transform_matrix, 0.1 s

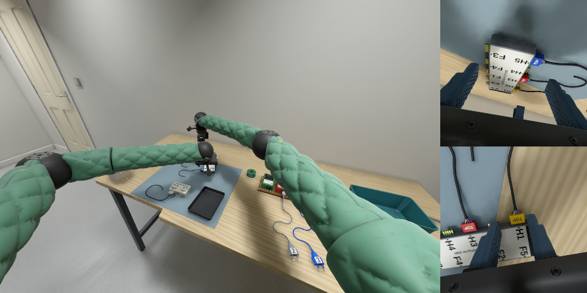R 1073 -69 73, -1 3 -100, 99 -15 -1, 34. L 866 -82 77, 59 -11 -80, 18 98 -1, 86. Camera 159 -16 597, 85 -17 -49, -19 -98 0
right matrix: 0.151 0.989 -0.005 1.073 0.988 -0.150 0.034 -0.069 0.033 -0.010 -0.999 0.073; gripper: 0.034
left matrix: -0.789 0.181 0.587 0.866 0.140 0.984 -0.114 -0.082 -0.598 -0.008 -0.801 0.077; gripper: 0.086

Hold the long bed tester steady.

right matrix: 0.184 0.983 0.004 1.075 0.982 -0.184 0.032 -0.067 0.032 -0.002 -0.999 0.069
left matrix: -0.775 0.188 0.604 0.866 0.141 0.982 -0.124 -0.085 -0.616 -0.011 -0.787 0.070
